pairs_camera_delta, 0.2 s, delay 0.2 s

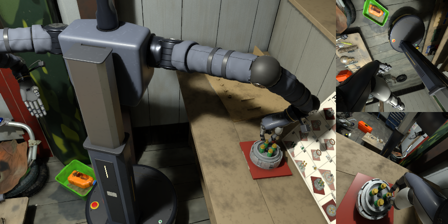R 401 113 1192, 1 73 68, -98 -11 14, 1, tips 14 35 124, 16 57 125, 7 44 64, -10 41 57, -21 40 52. L -576 -33 1333, 59 61 -52, 9 -70 -71, 96, tips 15 12 123, 21 -106 124, 4 -106 125, -13 -107 122, -28 -104 102. Base. Camera 1798, -1 -73 -69

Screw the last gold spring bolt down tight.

R: position x=+0 y=+0 z=+0 rotation rx=+0.5 ry=+33.2 rz=+31.1 grip=-1 thumb thumb_x=+3 thumb_y=+12 thumb_z=-4 index index_x=+2 index_y=-10 index_z=-4 middle middle_x=+0 middle_y=+1 middle_z=-2 ring ring_x=-1 ring_y=+1 ring_z=-1 little little_x=+0 little_y=+2 little_z=-1 | L: position x=+0 y=+0 z=+0 | base forward=+0 left=+0 turn_left=+0.0
